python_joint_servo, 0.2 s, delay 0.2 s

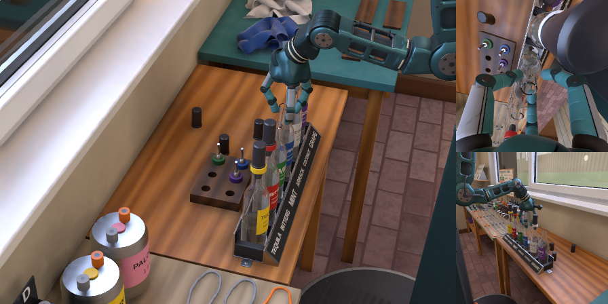R joints -18 -21 124 -13 -65 -160, 316 55 205, 0 0 -100, -100 1 0, 40, tips 0 -27 152, 23 13 152, -27 15 152. Torso joints 825. Base. Camera -208 1405 1174, 36 -71 -60, -88 -46 3
arm.servo_j([-0.323, -0.364, 2.172, -0.228, -1.143, -2.789])
arm.gripper.move(0.040)
arm.move_thumb(0.000, -0.027, 0.152)
arm.move_index(0.023, 0.013, 0.152)
arm.move_middle(-0.027, 0.015, 0.152)
torso.move(0.825)
base.move(0.000, 0.000, 0.000)

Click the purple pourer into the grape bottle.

arm.servo_j([-0.323, -0.362, 2.197, -0.225, -1.170, -2.796])
arm.gripper.move(0.050)
arm.move_thumb(0.000, -0.035, 0.152)
arm.move_index(0.030, 0.018, 0.152)
arm.move_middle(-0.030, 0.017, 0.153)
